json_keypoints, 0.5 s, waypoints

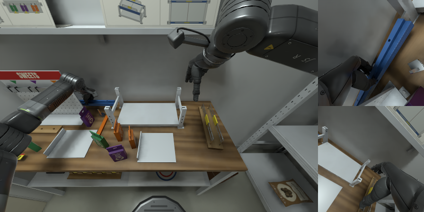R 455 -117 310, 0 0 -100, 100 0 0, 96, tips 15 -12 123, 21 106 124, 4 106 125, -13 107 122, -28 104 102. L 658 464 71, -6 46 -89, -97 17 16, 8, tips 16 -35 124, 22 -60 126, 3 -56 125, -12 -53 121, -27 -54 109. Base. Head 0 37. Camera 131 2 523, 73 0 -68, 0 -100 0
{"right": {"points": [455.7, -116.9, 430.2, 397.3, -116.9, 310.4, 513.3, -117.1, 310.1], "thumb": [14.9, -12.0, 123.1], "index": [21.1, 105.6, 124.2], "middle": [3.9, 106.3, 125.3], "ring": [-12.5, 106.7, 121.6], "little": [-28.2, 104.4, 102.2]}, "left": {"points": [665.0, 408.8, 177.6, 644.0, 466.4, 73.5, 671.6, 461.5, 69.1], "thumb": [16.4, -34.6, 124.1], "index": [21.8, -59.8, 125.5], "middle": [3.4, -56.2, 125.2], "ring": [-12.5, -52.9, 121.2], "little": [-27.4, -53.9, 109.3]}, "base": [0.0, 0.0, 0.000], "head": [0.000, 0.650]}

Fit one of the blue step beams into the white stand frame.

{"right": {"points": [455.2, -117.2, 430.4, 396.9, -117.2, 310.5, 512.9, -117.3, 310.3]}, "left": {"points": [665.5, 409.4, 268.9, 650.8, 468.0, 164.8, 670.2, 464.0, 161.7], "thumb": [16.4, -58.6, 114.1], "index": [19.8, -44.8, 119.5], "middle": [4.4, -49.0, 121.7], "ring": [-12.2, -50.9, 120.3], "little": [-27.3, -53.9, 109.3]}, "base": [0.0, -0.1, 0.000], "head": [0.000, 0.649]}
